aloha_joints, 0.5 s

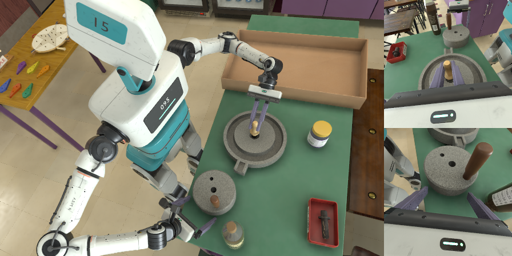R joints 40 79 -67 120 -74 43 -61, 350 -196 30, 10 66 -74, 99 -15 0, 128. L joints 8 59 -8 113 -71 74 -60, 396 194 131, 10 -81 -58, -99 -12 0, 21. Torso joints 398. Base. Camera 621 -327 1083, -41 35 -84, 83 54 -18
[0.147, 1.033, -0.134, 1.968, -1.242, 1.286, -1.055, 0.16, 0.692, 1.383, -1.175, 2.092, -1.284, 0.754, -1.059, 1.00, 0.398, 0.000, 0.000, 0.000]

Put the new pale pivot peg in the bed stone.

[0.118, 1.015, -0.149, 1.948, -1.264, 1.270, -1.097, 0.00, 0.692, 1.383, -1.175, 2.092, -1.284, 0.754, -1.059, 1.00, 0.398, 0.000, 0.000, 0.000]
